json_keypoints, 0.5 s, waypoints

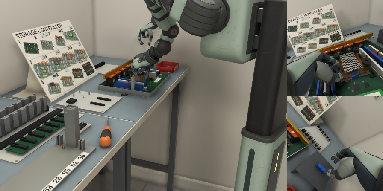R 673 -251 133, 1 0 -100, 94 35 1, 28, tips 12 19 104, 20 60 105, 5 59 105, -8 34 56. L 477 5 61, 29 -42 -86, -82 -57 0, 14, tips 12 -21 104, 20 -48 106, 6 -48 105, -8 -34 55. Base. Camera -434 1052 481, 61 -71 -36, -75 -66 2
{"right": {"points": [671.5, -250.6, 253.4, 650.3, -258.8, 133.2, 695.0, -242.3, 133.6], "thumb": [12.5, 19.2, 104.2], "index": [19.8, 59.6, 105.2], "middle": [5.1, 59.3, 105.1], "ring": [-8.2, 33.5, 56.0]}, "left": {"points": [442.5, 54.9, 165.1, 462.9, -4.7, 61.5, 491.0, 14.8, 61.4], "thumb": [12.4, -21.4, 104.2], "index": [20.4, -48.3, 105.8], "middle": [5.7, -48.1, 105.3], "ring": [-8.1, -34.0, 55.0]}, "base": [0.0, 0.0, 0.000]}

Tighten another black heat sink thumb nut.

{"right": {"points": [671.5, -250.4, 253.6, 650.0, -258.6, 133.4, 695.1, -241.9, 133.8], "thumb": [12.5, 19.1, 104.2], "index": [19.8, 60.3, 105.1], "middle": [5.1, 59.4, 105.0], "ring": [-8.2, 33.5, 56.3]}, "left": {"points": [457.6, 62.5, 164.8, 468.4, 2.0, 61.3, 487.3, 8.6, 61.3], "thumb": [17.9, -58.8, 85.9], "index": [15.5, -25.9, 94.8], "middle": [4.5, -31.2, 95.4], "ring": [-8.1, -34.1, 50.5]}, "base": [-0.2, -0.1, 0.000]}
